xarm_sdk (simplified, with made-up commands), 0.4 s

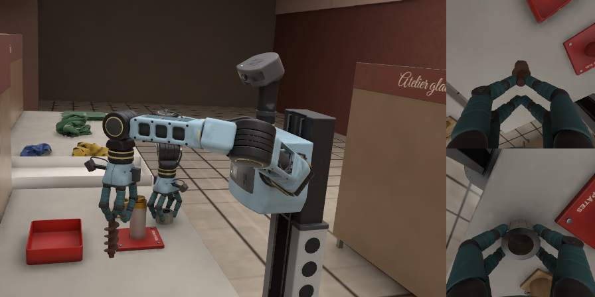R 330 -123 31, 0 0 -100, 84 55 0, 37, tips 20 -26 129, 19 27 130, -19 26 130, -19 -27 130. L 524 229 176, 0 0 -100, -57 -82 0, 8, tips 19 12 131, 19 -12 131, -19 -4 130, -19 7 130. Base. Camera 653 1243 580, -34 -91 -22, -94 33 8
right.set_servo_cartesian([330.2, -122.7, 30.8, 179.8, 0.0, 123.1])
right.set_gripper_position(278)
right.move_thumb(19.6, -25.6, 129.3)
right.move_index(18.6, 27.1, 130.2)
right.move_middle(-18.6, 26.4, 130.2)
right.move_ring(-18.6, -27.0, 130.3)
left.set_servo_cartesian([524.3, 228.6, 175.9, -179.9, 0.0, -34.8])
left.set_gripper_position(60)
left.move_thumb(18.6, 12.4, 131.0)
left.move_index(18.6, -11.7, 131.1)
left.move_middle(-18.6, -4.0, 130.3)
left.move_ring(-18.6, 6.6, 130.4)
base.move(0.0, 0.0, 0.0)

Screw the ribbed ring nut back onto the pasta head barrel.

right.set_servo_cartesian([338.3, -113.3, 115.4, 179.7, 0.0, 133.0])
right.set_gripper_position(165)
right.move_thumb(18.9, -1.4, 119.7)
right.move_index(18.6, -11.3, 111.6)
right.move_middle(-18.6, -12.4, 110.7)
right.move_ring(-18.6, 11.9, 111.7)
left.set_servo_cartesian([523.9, 228.7, 177.0, -179.9, -0.1, -34.8])
left.set_gripper_position(0)
left.move_thumb(18.5, -0.5, 125.2)
left.move_index(20.6, 8.3, 121.1)
left.move_middle(-18.6, 13.7, 120.6)
left.move_ring(-18.6, -10.8, 120.9)
